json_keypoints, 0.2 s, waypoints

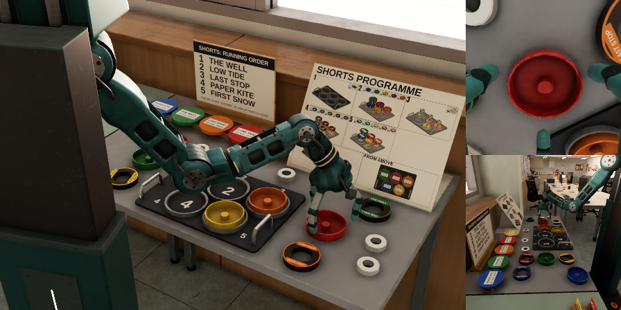R 312 -452 46, 0 1 -100, -12 99 0, 110, tips 0 -64 153, 55 32 153, -55 32 153. Base. Camera -874 -559 954, 81 24 -53, 26 -96 -2
{"arm": {"points": [311.8, -452.8, 166.1, 319.9, -516.9, 45.7, 304.1, -387.5, 46.4], "thumb": [0.0, -63.6, 152.9], "index": [54.9, 31.7, 152.8], "middle": [-55.0, 31.7, 152.7]}, "base": [0.0, 0.0, 0.000]}

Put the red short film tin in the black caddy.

{"arm": {"points": [311.4, -450.5, 149.6, 317.9, -510.2, 29.7, 304.5, -391.7, 29.4], "thumb": [0.0, -54.1, 152.9], "index": [48.4, 28.2, 152.8], "middle": [-48.5, 28.2, 152.7]}, "base": [0.0, 0.0, 0.001]}
